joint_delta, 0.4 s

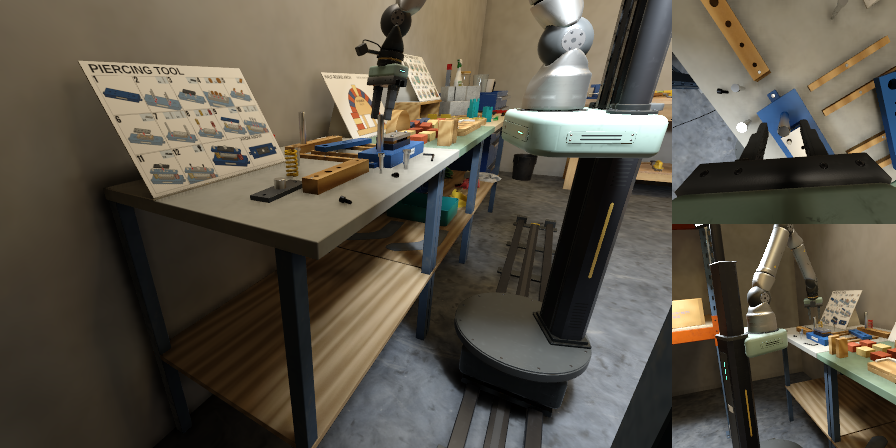R joints 2 24 12 121 1 26 -33, 489 89 953, 13 12 -98, 66 -75 0, 45. Torso joints 565. Base. Camera 429 1035 1020, 18 -91 -38, -98 -19 -3

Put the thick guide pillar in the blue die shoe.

R527503493405494607478500
